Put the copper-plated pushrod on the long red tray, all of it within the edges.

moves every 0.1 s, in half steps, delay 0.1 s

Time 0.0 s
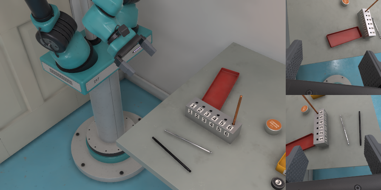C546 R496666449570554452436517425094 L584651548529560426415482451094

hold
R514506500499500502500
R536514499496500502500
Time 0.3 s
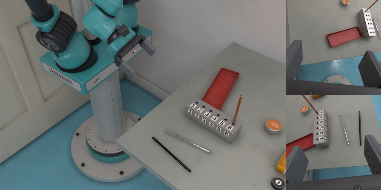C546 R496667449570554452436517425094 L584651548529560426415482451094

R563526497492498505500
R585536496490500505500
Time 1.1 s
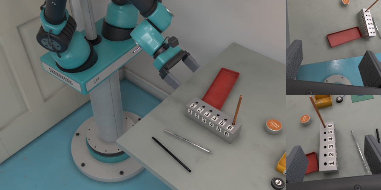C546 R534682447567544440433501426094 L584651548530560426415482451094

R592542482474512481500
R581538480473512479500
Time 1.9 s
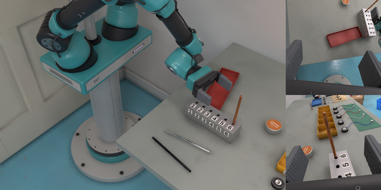C546 R559694440563506423423500437094 L584651548530560426415482451094

hold
hold
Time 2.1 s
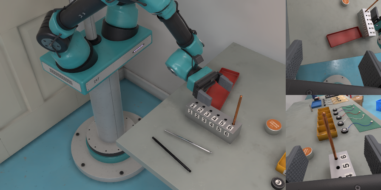C546 R559694440563505422422500437094 L584651548530560426415482451094

R501500498500500500460
R514502490500500500460
R527504479500500500460
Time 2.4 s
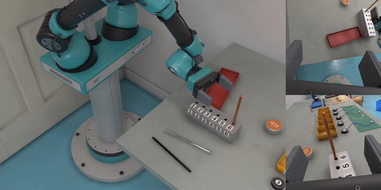C546 R559694439563505422422500437091 L584651548530560426415482451094

R538508469499500502460
R545508462499500502460
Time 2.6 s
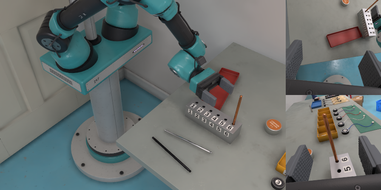C546 R562694437563505422422500437073 L584651548530560426415482451094

R539506463500500500461
R532504468
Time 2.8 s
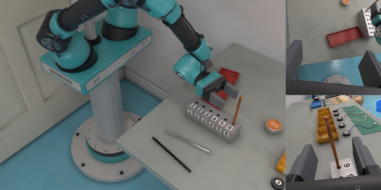C546 R568695432563505422422499437050 L584651548530560426415482451094

R520502475
R512502484
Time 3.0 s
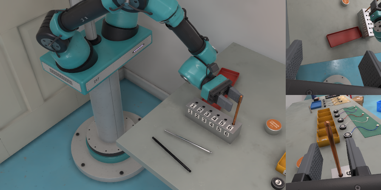C546 R571696430563505422422499437037 L584651548530560426415482451094

R506500494
hold
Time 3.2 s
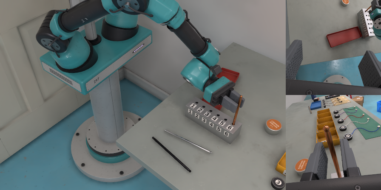C546 R572696428563505422422499437025 L584651548530560426415482451094

R500500500
R500500500500500500475
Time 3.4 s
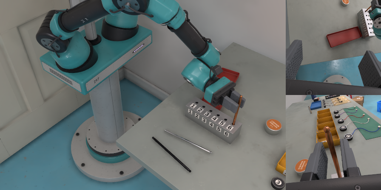C546 R573696427563505422422499437025 L584651548530560426415482451094

hold
R500500500
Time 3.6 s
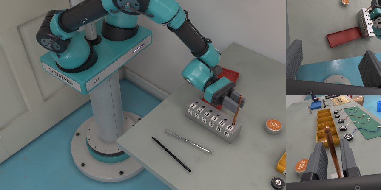C546 R573696427563505422422499437020 L584651548530560426415482451094

hold
hold
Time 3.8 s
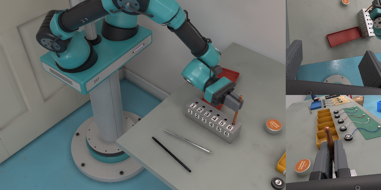C546 R573696427563505422422499437007 L584651548529560426415482451094

hold
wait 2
R500488500
